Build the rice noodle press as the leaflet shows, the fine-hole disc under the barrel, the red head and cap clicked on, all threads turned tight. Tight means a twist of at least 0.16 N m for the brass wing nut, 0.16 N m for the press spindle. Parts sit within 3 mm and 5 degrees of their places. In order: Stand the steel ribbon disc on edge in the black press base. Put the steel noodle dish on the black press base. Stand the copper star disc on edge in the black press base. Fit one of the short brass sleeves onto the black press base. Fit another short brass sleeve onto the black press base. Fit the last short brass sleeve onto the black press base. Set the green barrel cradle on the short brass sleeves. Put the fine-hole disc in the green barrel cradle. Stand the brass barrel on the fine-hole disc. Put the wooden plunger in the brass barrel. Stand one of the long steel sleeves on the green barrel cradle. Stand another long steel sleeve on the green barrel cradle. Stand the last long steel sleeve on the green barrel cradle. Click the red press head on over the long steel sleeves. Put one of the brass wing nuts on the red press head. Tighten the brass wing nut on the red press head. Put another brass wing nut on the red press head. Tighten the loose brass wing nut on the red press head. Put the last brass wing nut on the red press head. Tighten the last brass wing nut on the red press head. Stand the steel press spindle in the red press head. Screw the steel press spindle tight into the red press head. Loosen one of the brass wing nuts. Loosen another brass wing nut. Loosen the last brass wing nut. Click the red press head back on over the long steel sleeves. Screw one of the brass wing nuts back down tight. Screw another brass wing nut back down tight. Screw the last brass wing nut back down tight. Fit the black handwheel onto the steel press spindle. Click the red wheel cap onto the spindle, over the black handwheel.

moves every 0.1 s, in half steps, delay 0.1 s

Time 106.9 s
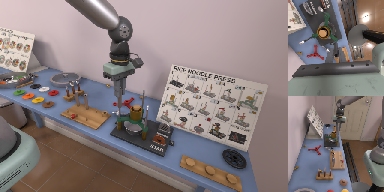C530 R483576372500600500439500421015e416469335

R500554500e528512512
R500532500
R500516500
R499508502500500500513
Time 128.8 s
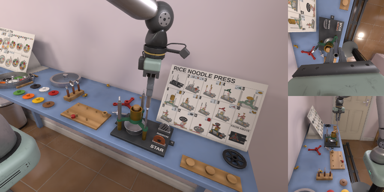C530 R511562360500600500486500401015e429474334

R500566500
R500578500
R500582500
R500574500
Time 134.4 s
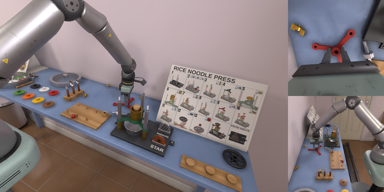C530 R486620426500600500485500401031e442500375

R503424490
R506400478e479450454
R510388468e477446446
R510390464
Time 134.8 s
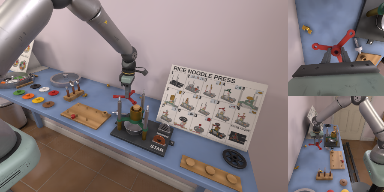C530 R487602423500600500485500401031e438492369

R510390464
R510392460
R515396453
R516406442
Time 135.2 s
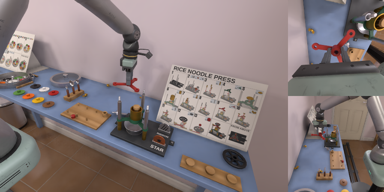C530 R489578414500600500485500401031e431482358

R522430422
R528458404
R532480393
R530492392
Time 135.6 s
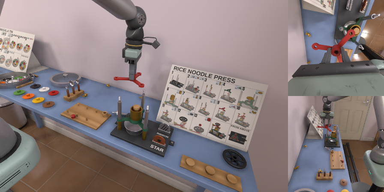C530 R494565396500600501485501401031e426475347

R527500402
R524504418
R516518447
R508528472
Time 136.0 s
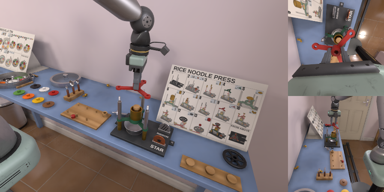C530 R500566376500600500485501401031e424473339

R502522489
hold
hold
hold
hold
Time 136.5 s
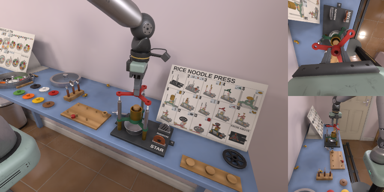C530 R500570373500600500485500401031e426473339

R502508501
R502516501500498500500
R500516500
R500512500
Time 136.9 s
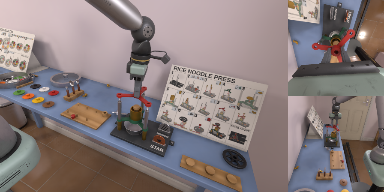C530 R501572374500600500486500401031e427474339

hold
hold
hold
R500512500
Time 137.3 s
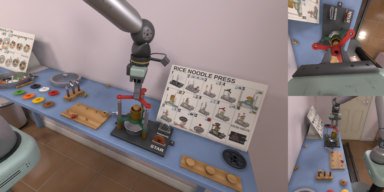C530 R501574374500600500486500401031e427474340

R500526500
R500528500
R500522500
R500518500
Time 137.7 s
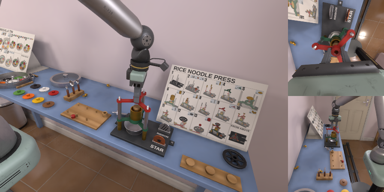C530 R501578374500600500486500401031e429475341

R500524500
R500526500
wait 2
R500516500
R500508500
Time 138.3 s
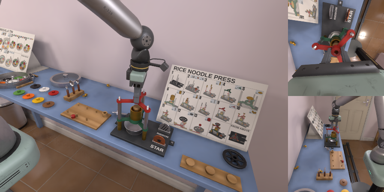C530 R501578374500600500486500401031e429475341

R500500500
R500494500
hold
R500492500
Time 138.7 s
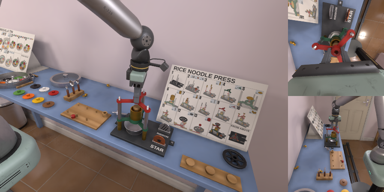C530 R501578374500600500486500401031e429475341

hold
hold
R500498500
hold
hold
hold
R500500500500500500513
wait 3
